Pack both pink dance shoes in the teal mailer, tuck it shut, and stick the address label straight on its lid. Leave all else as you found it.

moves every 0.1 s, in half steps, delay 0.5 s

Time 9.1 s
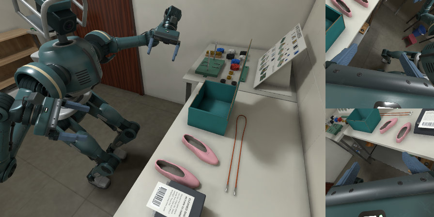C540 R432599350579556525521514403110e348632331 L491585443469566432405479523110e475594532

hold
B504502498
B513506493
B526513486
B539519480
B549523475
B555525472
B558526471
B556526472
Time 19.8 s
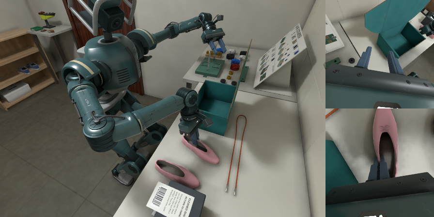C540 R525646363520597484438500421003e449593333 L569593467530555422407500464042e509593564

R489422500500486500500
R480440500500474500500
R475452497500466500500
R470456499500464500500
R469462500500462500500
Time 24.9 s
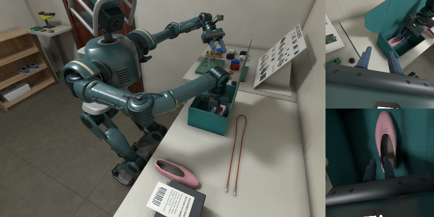C540 R549631402511597523592500460019e476590359 L569593467530555422407500464042e509593564

R433486465503534494500
R431488465503536494500
R429492463503536494500
R431492462503536494500
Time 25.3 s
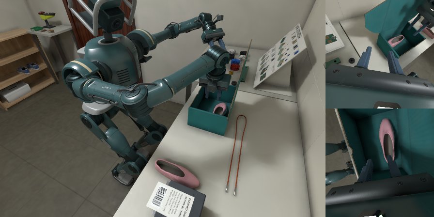C540 R544615400514596523588499453046e472583353 L569593467530555422407500464042e509593564

R431492462503536494500
R431492462504536493500
R433492459501536493500
R439494456503536494500
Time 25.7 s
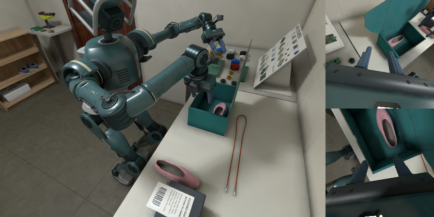C540 R531613393523595521575496434064e461582342 L569593467530555422407500464042e509593564

R446498452503536494500
R452502446503536494500
R457504441503536494500
R463506438503536494500
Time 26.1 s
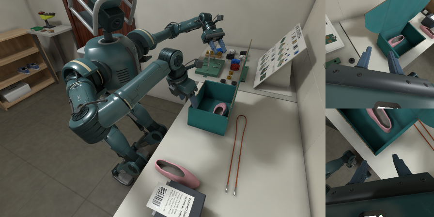C540 R517611385534593515555494417064e445582331 L569593467530555422407500464042e509593564

R469508435501536493500
R470508434501536493500
R470508434501536493500
R469508432504536493500
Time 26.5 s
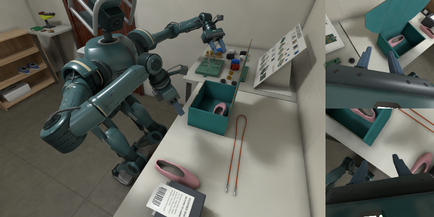C540 R505611375541591507531493405064e430583325 L569593467530555422407500464042e509593564

R469508432504536493500
R469508432503538494500
R469508432501538493500
R469508432501536493500
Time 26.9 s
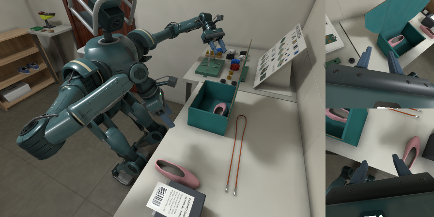C540 R498612360547588495502494400064e412586323 L569593467530555422407500464042e509593564

R467510434501536493500
R470508436503534494500
R480504460501522496500
R493502484
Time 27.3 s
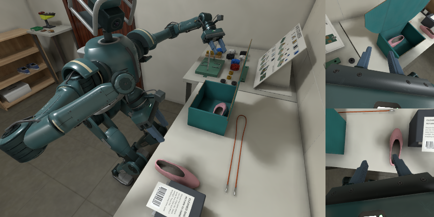C540 R492614347549586486478497402064e402588323 L569593467530555422407500464042e509593564

hold
hold
R507528496506504511464
R514554491514510523500e542498491
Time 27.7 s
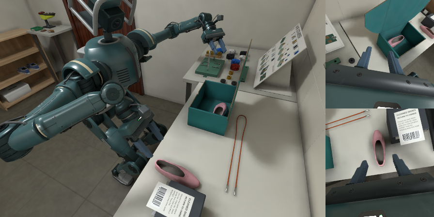C540 R486615334548584476455500411064e391590325 L569593467530555422407500464042e509593564

R518570487517512528500
R517566486516512527500
R514564489514510523500
R514560491511508517500
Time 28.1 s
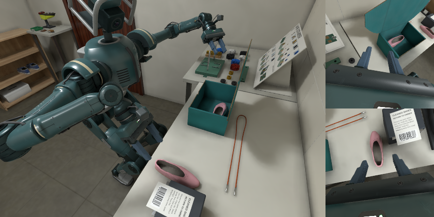C540 R486617333546585475453500412059e391590325 L569593467530555422407500464042e509593564

R514554491506506511500
R511552491503504506500
R511548491
R510544493
